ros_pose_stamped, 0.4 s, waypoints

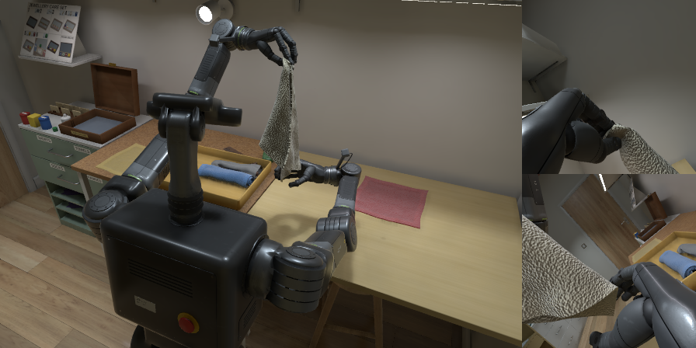R 535 -19 962, -85 51 -9, 50 85 17, 60, tips 15 9 125, 21 84 126, 4 84 126, -12 85 121, -28 86 109. L 530 -21 1337, -16 -76 -63, 2 64 -77, 0, tips 16 -37 125, 21 -51 126, 4 -48 124, -12 -47 122, -28 -49 109. Base. Camera -392 -356 1602, 77 35 -54, 41 -91 -1
right_pose: {position: {x: 0.5352, y: -0.0195, z: 0.9617}, orientation: {x: -0.135, y: -0.725, z: -0.237, w: 0.633}}
right_gripper: {position: 0.0597}
right_thumb: {thumb_x: 0.0151, thumb_y: 0.0093, thumb_z: 0.1246}
right_index: {index_x: 0.0209, index_y: 0.0840, index_z: 0.1256}
right_middle: {middle_x: 0.0037, middle_y: 0.0839, middle_z: 0.1256}
right_ring: {ring_x: -0.0121, ring_y: 0.0849, ring_z: 0.1213}
right_little: {little_x: -0.0278, little_y: 0.0863, little_z: 0.1093}
left_pose: {position: {x: 0.5296, y: -0.0214, z: 1.3367}, orientation: {x: -0.041, y: -0.903, z: 0.422, w: 0.069}}
left_gripper: {position: 0.0000}
left_thumb: {thumb_x: 0.0165, thumb_y: -0.0369, thumb_z: 0.1252}
left_index: {index_x: 0.0212, index_y: -0.0513, index_z: 0.1259}
left_middle: {middle_x: 0.0044, middle_y: -0.0481, middle_z: 0.1240}
left_ring: {ring_x: -0.0123, ring_y: -0.0468, ring_z: 0.1217}
left_little: {little_x: -0.0280, little_y: -0.0485, little_z: 0.1087}
base: {forward: 0.0000, left: 0.0000, turn_left: 0.000}

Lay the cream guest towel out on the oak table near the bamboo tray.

right_pose: {position: {x: 0.5350, y: -0.0198, z: 0.9623}, orientation: {x: -0.135, y: -0.725, z: -0.236, w: 0.633}}
right_gripper: {position: 0.0486}
right_thumb: {thumb_x: 0.0151, thumb_y: 0.0153, thumb_z: 0.1246}
right_index: {index_x: 0.0209, index_y: 0.0785, index_z: 0.1256}
right_middle: {middle_x: 0.0037, middle_y: 0.0789, middle_z: 0.1256}
right_ring: {ring_x: -0.0121, ring_y: 0.0799, ring_z: 0.1213}
right_little: {little_x: -0.0278, little_y: 0.0813, little_z: 0.1093}
left_pose: {position: {x: 0.5296, y: -0.0213, z: 1.3368}, orientation: {x: -0.041, y: -0.903, z: 0.422, w: 0.069}}
left_thumb: {thumb_x: 0.0165, thumb_y: -0.0575, thumb_z: 0.1176}
left_index: {index_x: 0.0203, index_y: -0.0384, index_z: 0.1206}
left_middle: {middle_x: 0.0046, middle_y: -0.0465, middle_z: 0.1232}
base: {forward: 0.0001, left: -0.0003, turn_left: 0.000}
